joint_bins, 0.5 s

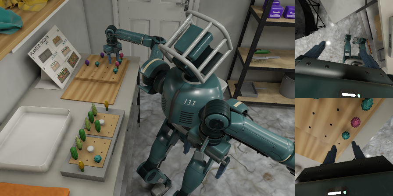R joints 90 147 -80 93 -89 100 -136, -36 -665 145, 1 0 -100, -99 12 -1, 48. L joints 138 59 -95 111 -52 114 -120, 319 260 351, 0 0 -100, 0 -100 0, 110. Torso joints 362. Base. Camera 727 416 960, -54 -53 -66, -71 70 2

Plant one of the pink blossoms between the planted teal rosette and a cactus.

132 121 116 78 118 116 94 111 128 128 128 128 128 128 128 255 128 128 128 128
